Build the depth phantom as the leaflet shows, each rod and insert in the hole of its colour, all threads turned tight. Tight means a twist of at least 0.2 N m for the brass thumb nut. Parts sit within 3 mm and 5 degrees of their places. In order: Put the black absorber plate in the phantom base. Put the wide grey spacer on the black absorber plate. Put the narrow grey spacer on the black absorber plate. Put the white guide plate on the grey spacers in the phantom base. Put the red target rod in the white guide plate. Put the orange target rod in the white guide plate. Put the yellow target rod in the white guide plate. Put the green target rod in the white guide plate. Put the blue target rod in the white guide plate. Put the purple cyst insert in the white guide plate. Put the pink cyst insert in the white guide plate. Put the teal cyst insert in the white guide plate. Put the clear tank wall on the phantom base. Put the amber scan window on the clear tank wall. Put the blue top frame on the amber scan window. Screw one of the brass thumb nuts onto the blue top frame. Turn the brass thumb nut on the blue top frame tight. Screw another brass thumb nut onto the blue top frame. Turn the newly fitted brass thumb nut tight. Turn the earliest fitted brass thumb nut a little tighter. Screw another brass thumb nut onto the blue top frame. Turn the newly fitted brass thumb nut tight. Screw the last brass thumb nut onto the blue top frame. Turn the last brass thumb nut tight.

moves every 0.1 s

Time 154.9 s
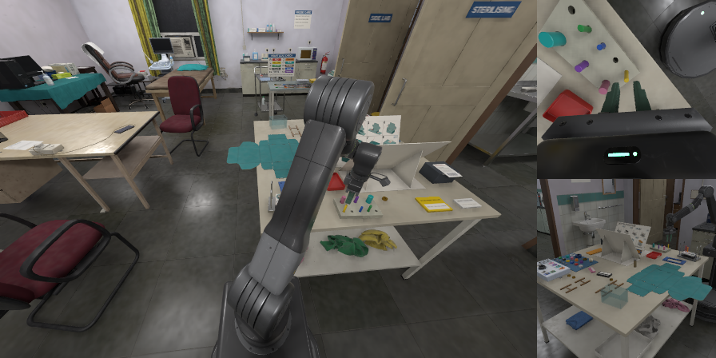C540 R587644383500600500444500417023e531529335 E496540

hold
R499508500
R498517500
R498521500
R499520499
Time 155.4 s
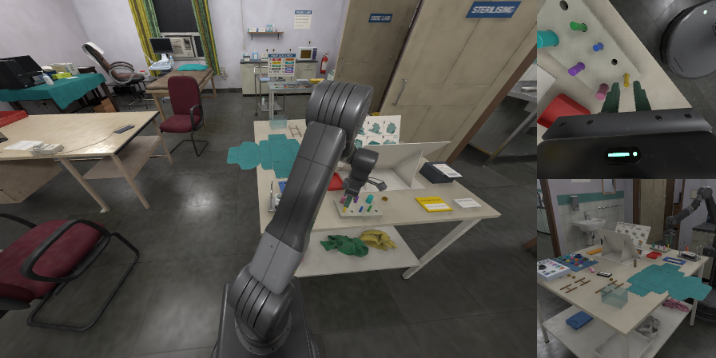C540 R586651383500600500444500417023e533531338 E496540

R499517499
R499513499
R499506500
R499501499
hold
hold
R499499499500500500478
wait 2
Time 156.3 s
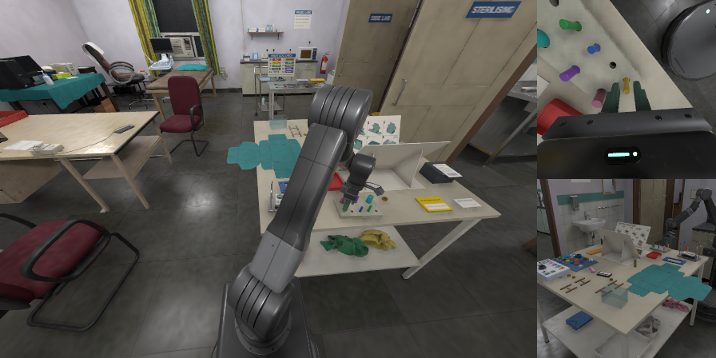C540 R586656383500600500444500417023e534533340 E496540

hold
hold
hold
hold
R499498499
R500495499
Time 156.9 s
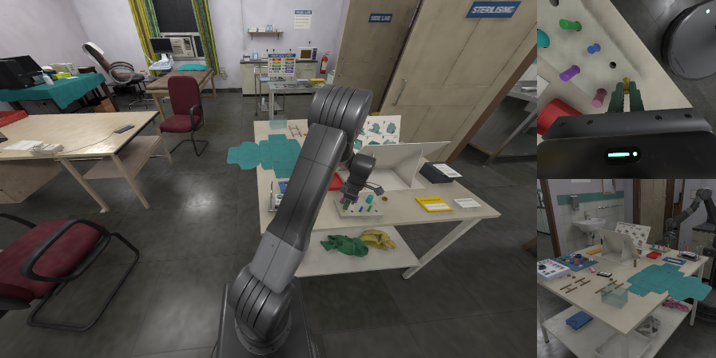C540 R586656383500600500444500417009e534533340 E496540

R500488499
R499479499
R499464499
R499450499
R499442499
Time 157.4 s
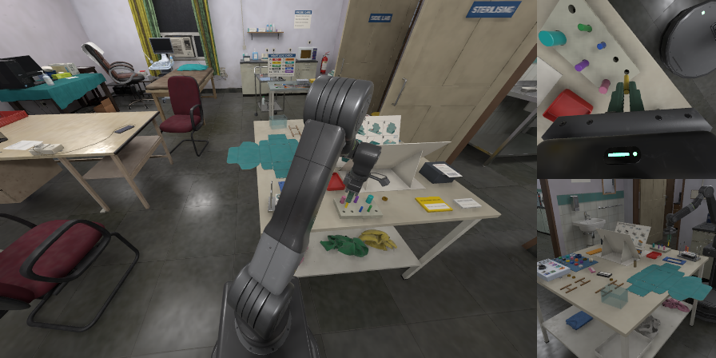C540 R586641383500600500444500417009e530528334 E496540

R497443500
R485450501500497500500
R471459503500493500500
R456475505500489500500
R447491506500487500500
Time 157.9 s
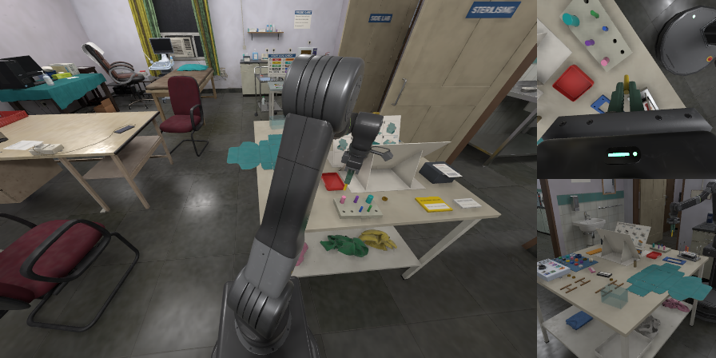C540 R576618385500600500452501412009e518519324 E496540

R442499506500486500500
R442500507500486501500
R442500507500486501500
R442500507500486501500
R442499506500486500500
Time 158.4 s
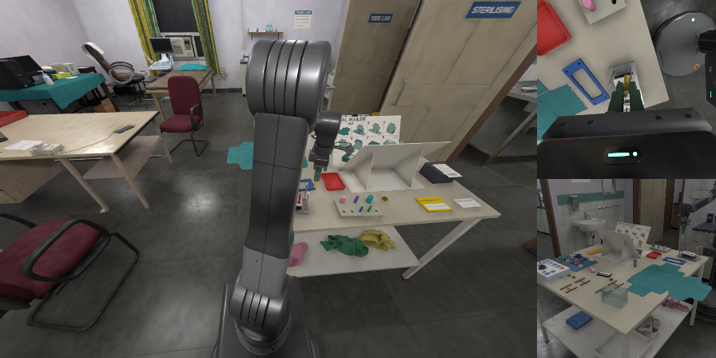C540 R545618389500600500477500403009e505515318 E496540

R444503506500487500500
R456519505500489501500
R470536504500493501500
R486546502500497501500
R496545500
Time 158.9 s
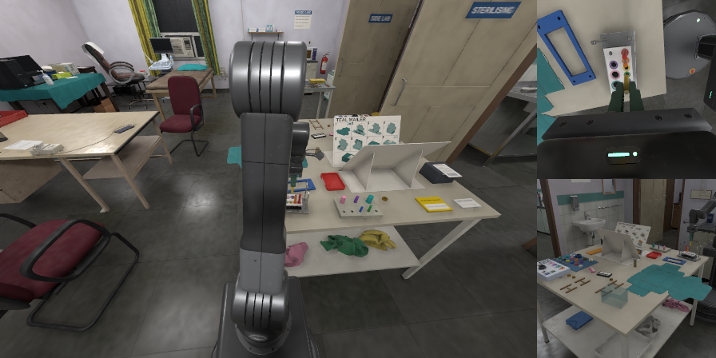C540 R525631392500600500493500400009e500516323 E496540

R500534499
R500521499
R500509499
hold
hold
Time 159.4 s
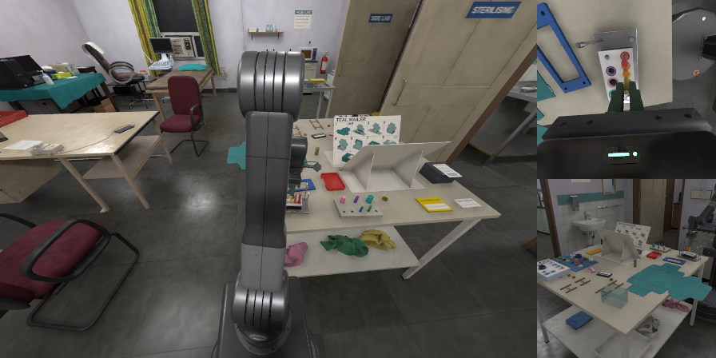C540 R525641392500600500493500400009e500519329 E496540

hold
hold
R499504499
R499509499
R499513499
R500514499
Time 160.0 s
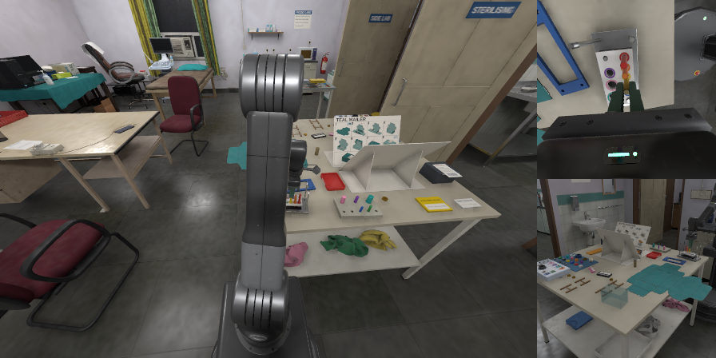C540 R525646392500600500493500400009e501520332 E496540

R500514499
R500513500
R499508499
hold
hold
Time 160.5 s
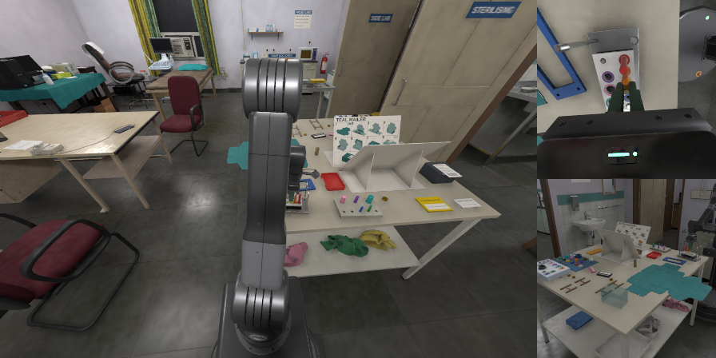C540 R525650392500600500493500400009e501522335 E496540

R500499499
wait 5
R500500499500499500513
hold
hold
R500499499
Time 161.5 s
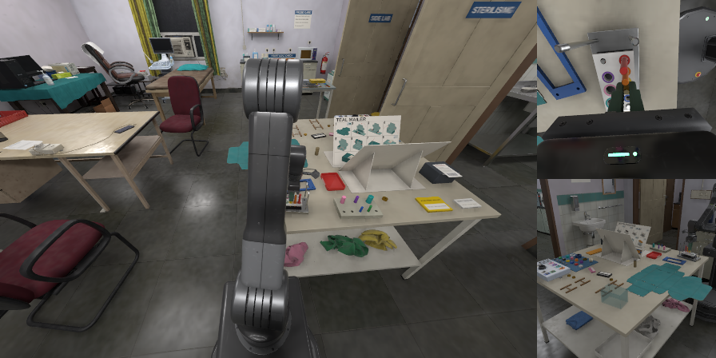C540 R525650392500600500494500400009e501522335 E496540

hold
hold
R500495499
R500486499
R501473499
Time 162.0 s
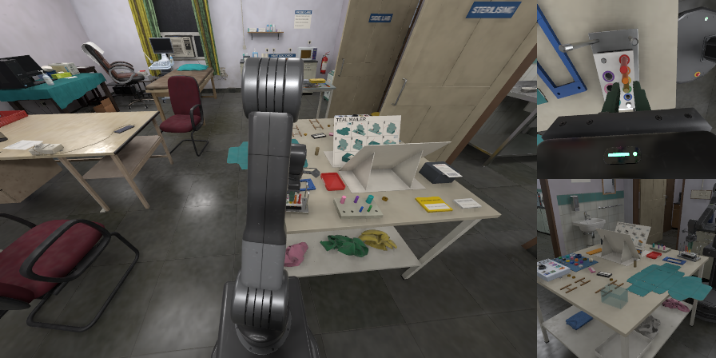C540 R525648391500600500494500400022e501521333 E496540

R502459499501501500500
R512456498501503500500
R528464496500506500500
R543478496499509500500
R550491496499511500500
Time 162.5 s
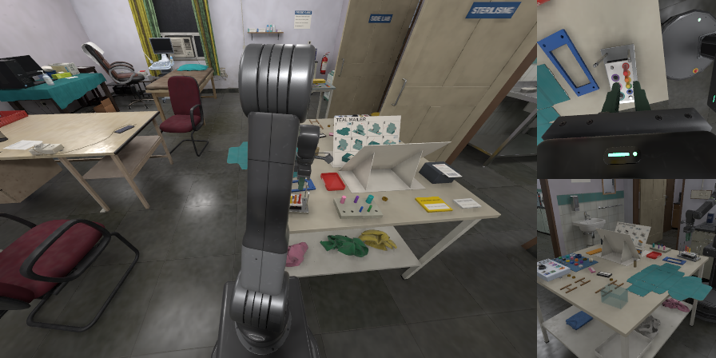C540 R536629391500600500486500401022e504517323 E496540

R553498495500512500500
R554500495500512499500
R554500494500511499500
R553500495500511499500
R553499495500512499500
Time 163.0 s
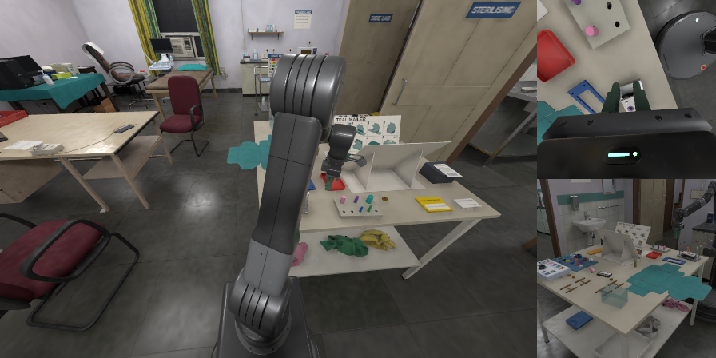C540 R565629388500600500465500406022e516520327 E496540

R553499495500512499500
R554500495500511500500
R553500495500511500500
R553499495500512499500
R553499494500512499500
